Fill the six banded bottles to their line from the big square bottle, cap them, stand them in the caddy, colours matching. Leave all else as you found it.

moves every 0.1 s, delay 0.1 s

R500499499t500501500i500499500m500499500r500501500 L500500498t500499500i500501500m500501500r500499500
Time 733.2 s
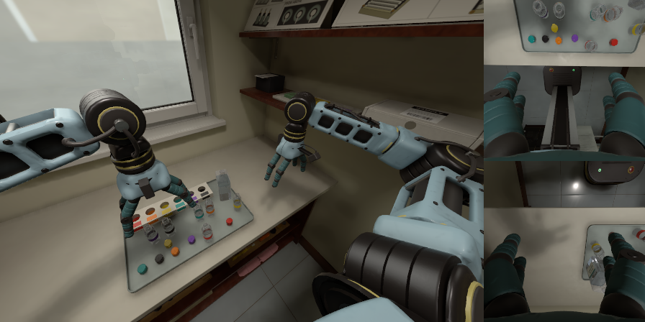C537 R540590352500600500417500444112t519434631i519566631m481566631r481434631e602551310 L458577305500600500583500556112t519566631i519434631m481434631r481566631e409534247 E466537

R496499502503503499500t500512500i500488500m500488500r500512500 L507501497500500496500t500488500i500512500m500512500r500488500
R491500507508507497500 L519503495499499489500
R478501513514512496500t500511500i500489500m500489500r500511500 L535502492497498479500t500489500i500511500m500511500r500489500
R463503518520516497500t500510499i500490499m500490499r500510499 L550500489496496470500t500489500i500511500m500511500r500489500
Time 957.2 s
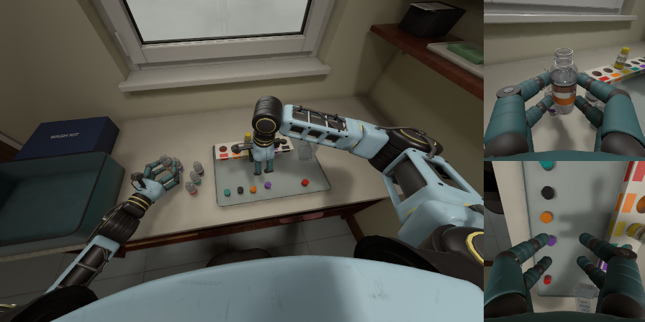C556 R514619326500600502478498598038t519473631i519527631m481526631r481474631e587572303 L435621326528518594596500471025t518520630i519479631m481478630r481521630e397597203 E492556

R503544480498491500500 L559485511499500500500e522529526
R502534487 L564493512
R501520493 L565500513499501501500
L564506512
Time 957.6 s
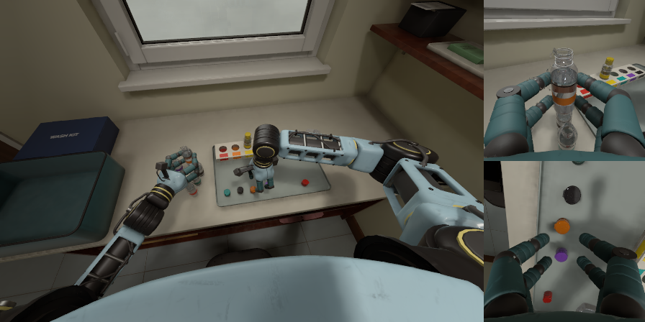C556 R515635318500600500465500594038t519473631i519527631m481526631r481474631e589578300 L456614330527519594596499472025t518520630i519479631m481478630r481521630e403606210 E492556

L558517510
L549529508499501500500e546518510
R500500499 L536538506
L525541504
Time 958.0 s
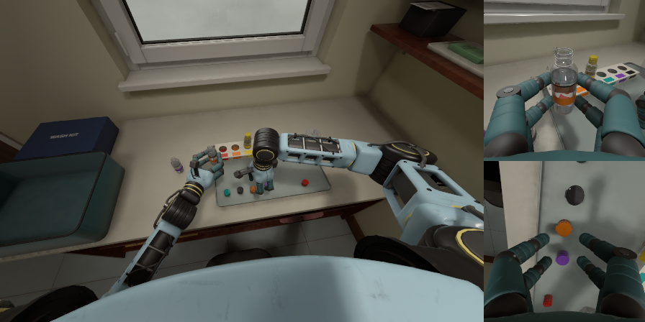C556 R515636317500600500465500594038t519473631i519527631m481526631r481474631e588579299 L474620334528520594596500472025t518520630i519479631m481478630r481521630e420615215 E492556

L516537502
L511528500
L506517499
hold
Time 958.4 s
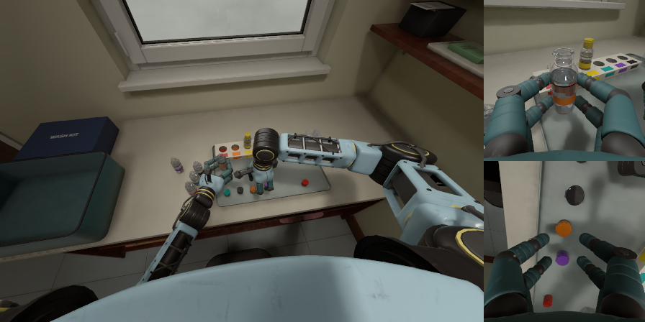C556 R514637317500600500465500594038t519473631i519527631m481526631r481474631e588579299 L480631335528520594596499471025t518520630i519479631m481478630r481521630e431617215 E492556

hold
hold
hold
hold
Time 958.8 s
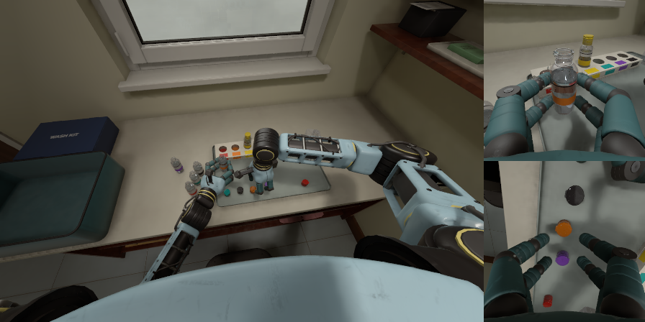C556 R514637317500600500465500594038t519473631i519527631m481526631r481474631e588579299 L481633335528520594596499471025t518520630i519479631m481478630r481521630e432617214 E492556

hold
hold
hold
L499499499
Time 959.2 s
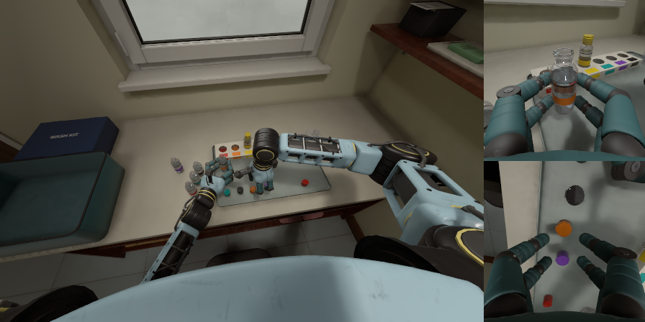C556 R514637317500600500465500594038t519473631i519527631m481526631r481474631e588579299 L481633335528520594596499471025t518520630i519479631m481478630r481521630e432617214 E492556

hold
hold
hold
R499509499
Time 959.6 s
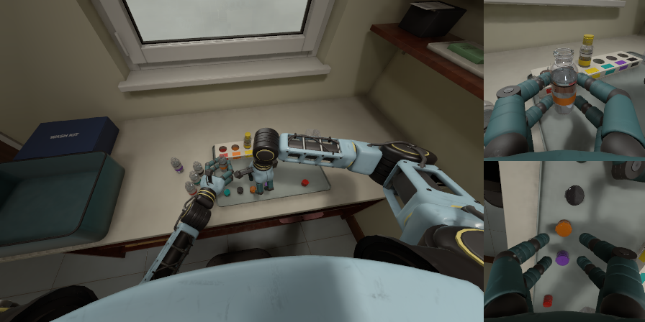C556 R515637317500600500465500594038t519473631i519527631m481526631r481474631e588579299 L480633335528521594596499471025t518520630i519479631m481478630r481521630e432617214 E492556

R499519499
R499524498
R499522498
R499514499
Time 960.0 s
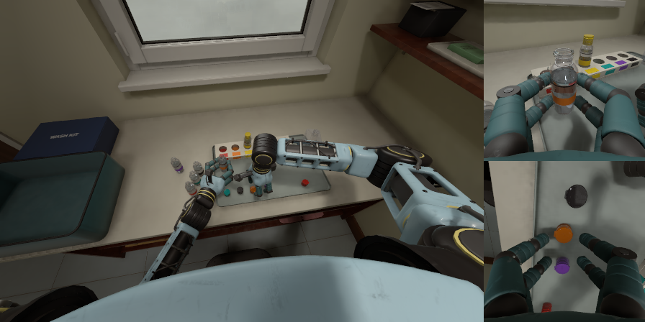C556 R514643317500600499465501594038t519473631i519527631m481526631r481474631e588581298 L480633335528521594596499471025t518520630i519479631m481478630r481521630e432617214 E492556

R500507499
hold
R500500499
hold
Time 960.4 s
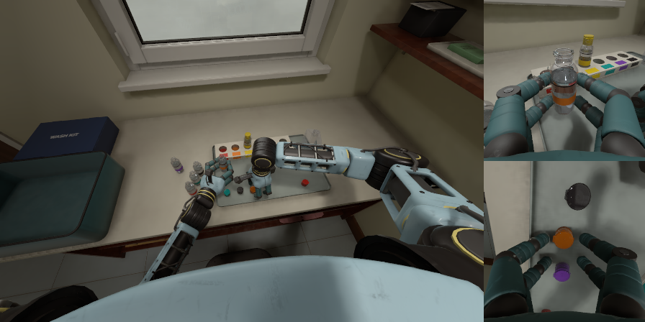C556 R514645317500600500465500594038t519473631i519527631m481526631r481474631e587582298 L480633335528520594596499471025t518520630i519479631m481478630r481521630e432617214 E492556

hold
Rt500511500i500488500m500488500r500512500 L501499499500500501500
R500500499 L502499500
R500501499t500511500i500488500m500488500r500513500
